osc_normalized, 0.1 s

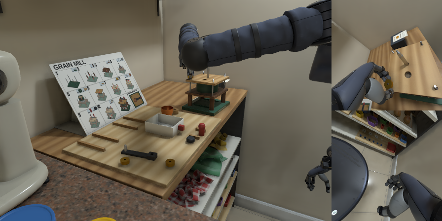R 96 -290 488, -37 0 -93, 93 0 -37, 60, tips 15 9 125, 21 84 126, 4 85 125, -12 85 122, -28 87 109. L 608 148 1069, -1 1 -100, -71 71 1, 25, tips 16 -27 124, 24 -66 125, 7 -67 125, -11 -43 56, -22 -42 51. Camera -155 956 1308, 71 -61 -35, -65 -76 -1

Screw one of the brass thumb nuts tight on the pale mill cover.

[0.000, 0.000, 0.000, 0.000, 0.000, 0.000, -0.25, 0.000, 0.000, 0.000, 0.000, 0.000, 0.000, 0.000, 0.000, 0.000, 0.000, 0.000, 0.000, 0.000, 0.000, 0.000, 0.004, 0.004, 0.000, -0.004, 0.000, 0.318, 0.49, 0.000, 0.000, 0.000, 0.000, 0.000, 0.000, 0.000, 0.000, 0.000, 0.000, 0.000, 0.000, 0.000, 0.000, 0.000]
